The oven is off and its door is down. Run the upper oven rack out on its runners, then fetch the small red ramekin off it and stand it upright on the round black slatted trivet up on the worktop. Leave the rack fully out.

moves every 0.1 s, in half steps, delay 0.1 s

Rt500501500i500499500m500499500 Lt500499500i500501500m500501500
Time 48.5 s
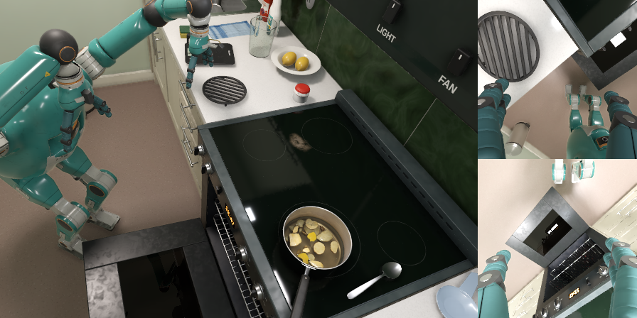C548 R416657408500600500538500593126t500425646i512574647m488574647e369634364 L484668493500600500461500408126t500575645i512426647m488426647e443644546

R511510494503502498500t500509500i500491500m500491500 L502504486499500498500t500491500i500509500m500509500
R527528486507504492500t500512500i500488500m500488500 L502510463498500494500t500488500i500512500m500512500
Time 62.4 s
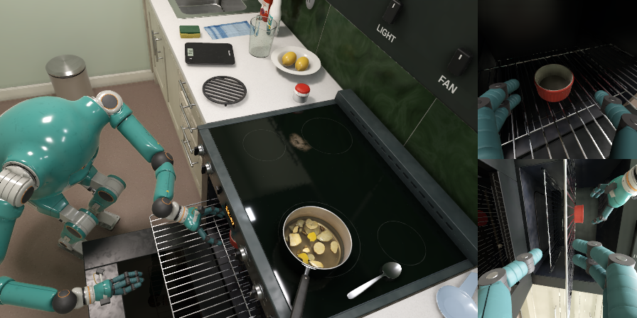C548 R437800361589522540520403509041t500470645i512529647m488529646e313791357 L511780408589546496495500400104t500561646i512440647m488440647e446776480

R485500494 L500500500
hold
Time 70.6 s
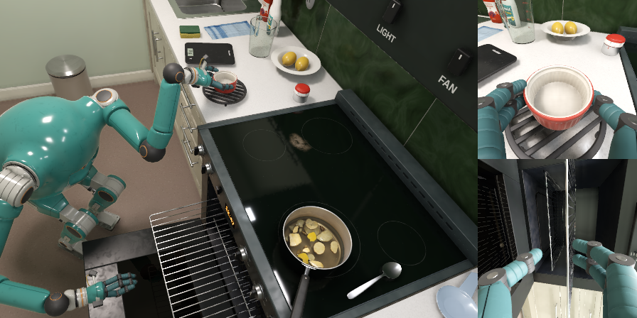C548 R434800360589522540520402509041t500470645i512529647m488529646e311791358 L505693520569546556563501422083t500552646i512451647m488453647e445732459

hold
L500502500
L500506500
L499510498
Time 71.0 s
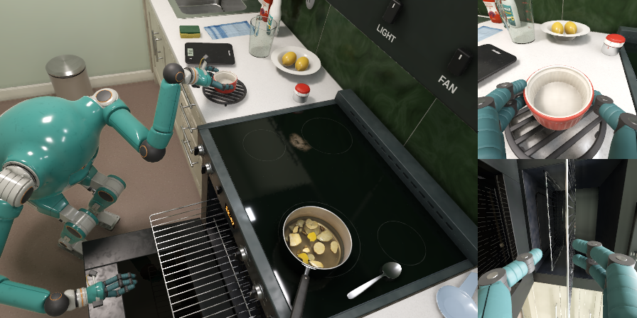C548 R434800360589522540520402509041t500470645i512529647m488529646e311791358 L505694520569546556563501422083t500552646i512451647m488453647e445733459

L499510498
L500510500
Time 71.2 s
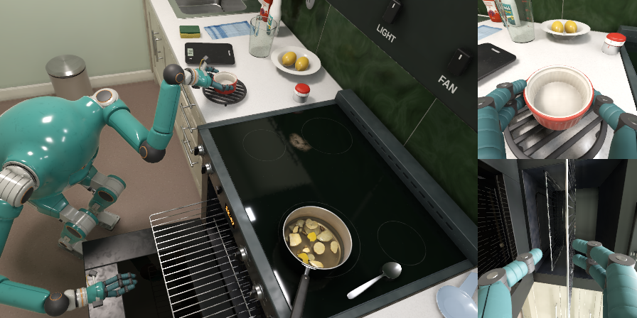C548 R434800360589522540520402509041t500470645i512529647m488529646e311791358 L505695519569546556563501422083t500552646i512451647m488453647e444734459

L500510500
L500510500
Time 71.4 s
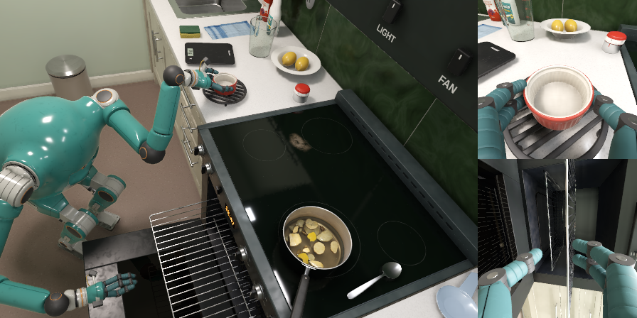C548 R434800360589522540520402509041t500470645i512529647m488529646e311791358 L505696520569546556563501422083t500552646i512451647m488453647e444735458

L500510500
L500498500
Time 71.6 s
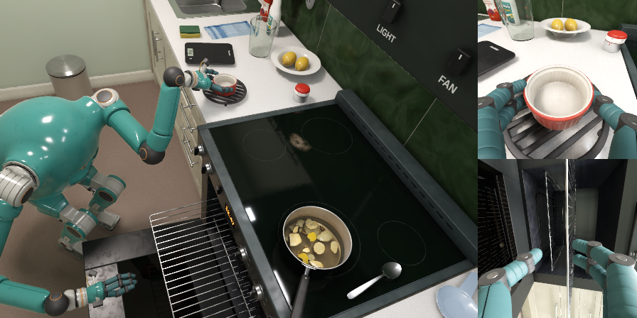C548 R434800360589522540520402509041t500470645i512529647m488529646e311791358 L505696519569545556563501422083t500552646i512451647m488453647e444736458

hold
hold
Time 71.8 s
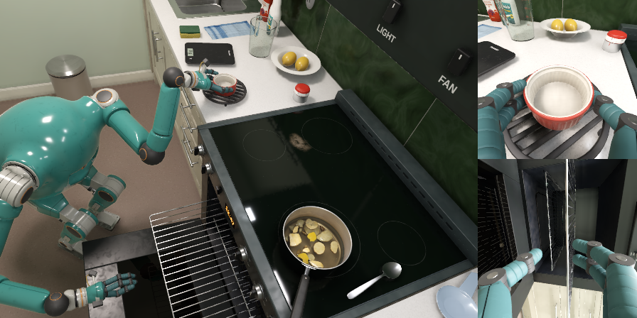C548 R434800360589522540520402509041t500470645i512529647m488529646e311791358 L505696519569546556563501422083t500552646i512451647m488453647e444735459

hold
hold
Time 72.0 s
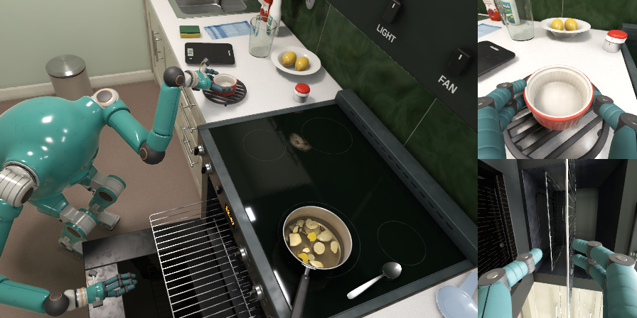C548 R434800360589522540520402509041t500470645i512529647m488529646e311791358 L505696519569546556563501422083t500552646i512450647m488453647e444735459

hold
Lt500475498i500521498m500518498
Lt500496500i500504500m500503500
Lt500501500i500499500m500499500
L500500500t500502500i500498500m500498500
Lt500503500i500497500m500497500
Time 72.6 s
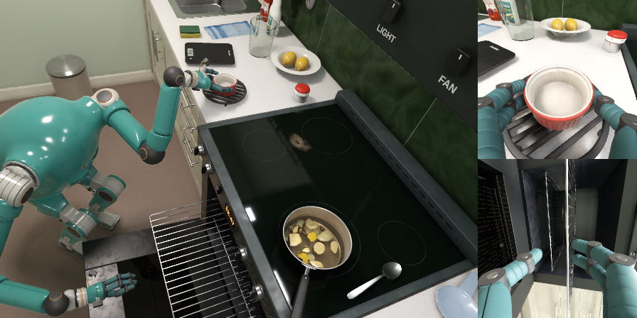C548 R434800360589522540520402509041t500470645i512529647m488529646e311791358 L505696519569546556563501422087t500554645i512449647m488452647e444735459

Lt500505500i500494500m500493500
Lt500508500i500491500m500489500
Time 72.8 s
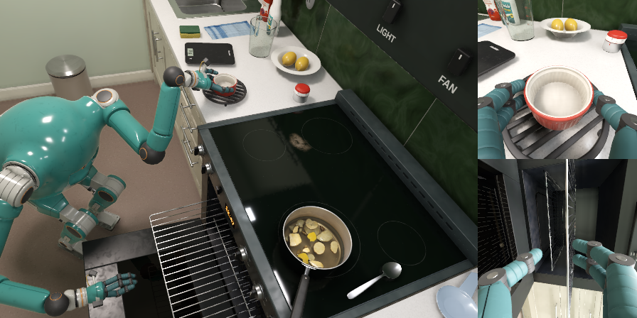C548 R434800360589522540520402509041t500470645i512529647m488529646e311791358 L505696519569546556563501422090t500556645i512448647m488450647e444735459

Lt500505500i500494500m500491500
Lt500502500m500495500
